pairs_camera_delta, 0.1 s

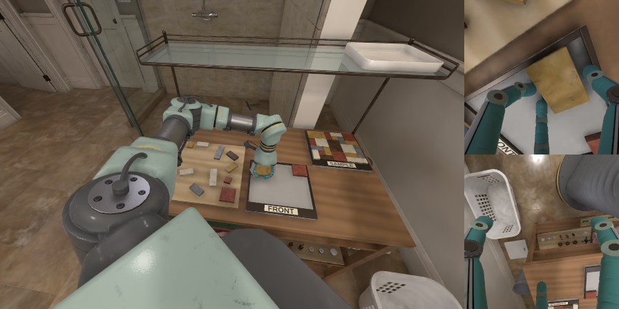R 431 299 247, 0 70 72, -68 -53 51, 142, tips 0 -82 147, 71 41 147, -71 41 147. L 126 82 744, -3 72 69, 14 -68 72, 56, tips 0 72 147, 15 -9 147, -16 -9 147. Base. Head 47 46. Camera 621, 0 -70 -72

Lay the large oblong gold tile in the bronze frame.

R: position x=+0 y=+0 z=+0 | L: position x=+0 y=+0 z=-1 rotation rx=+3.0 ry=+0.7 rz=-0.7 thumb thumb_x=+0 thumb_y=+1 thumb_z=+0 index index_x=+0 index_y=+0 index_z=+0 middle middle_x=+0 middle_y=+0 middle_z=+0 | base forward=+0 left=+0 turn_left=+0.0
